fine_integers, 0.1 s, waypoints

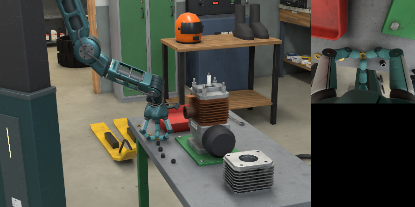R 338 -205 -1, 0 -1 -100, -85 -52 0, 18, tips 0 -17 136, 15 8 136, -15 9 137. Base. Camera -1030 -1163 664, 78 55 -30, 57 -82 -3
33796,-20466,-90,27383,-15352,110,1760,0,-1706,13600,1454,840,13635,-1510,872,13653,0,0,0

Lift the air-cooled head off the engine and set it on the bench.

33781,-20449,-83,27384,-15355,97,3131,0,-2354,13624,2155,1240,13635,-2035,1129,13649,-1,1,-1
